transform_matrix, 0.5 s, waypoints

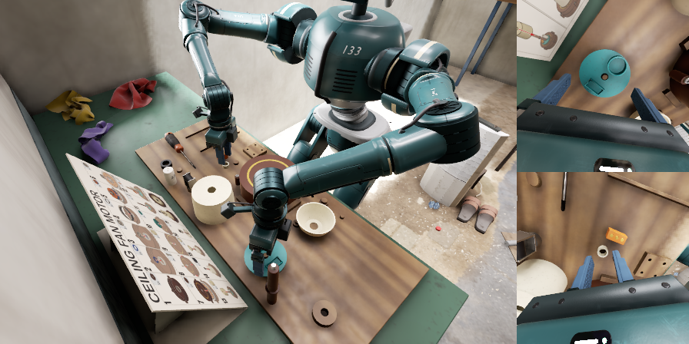R 426 -121 880, 0 0 -100, -88 -47 0, 35. L 547 212 889, 1 0 -100, -87 -48 -1, 110. Base. Camera 784 460 1485, -46 -54 -71, -75 66 -1
right matrix: 0.471 -0.882 -0.005 0.426 -0.882 -0.471 0.002 -0.121 -0.004 0.003 -1.000 0.880; gripper: 0.035
left matrix: 0.484 -0.875 0.012 0.547 -0.875 -0.484 -0.004 0.212 0.009 -0.009 -1.000 0.889; gripper: 0.110
base: 0.000 0.000 0.000

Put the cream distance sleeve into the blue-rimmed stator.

right matrix: 0.479 -0.878 -0.005 0.426 -0.878 -0.479 0.002 -0.120 -0.004 0.003 -1.000 0.853
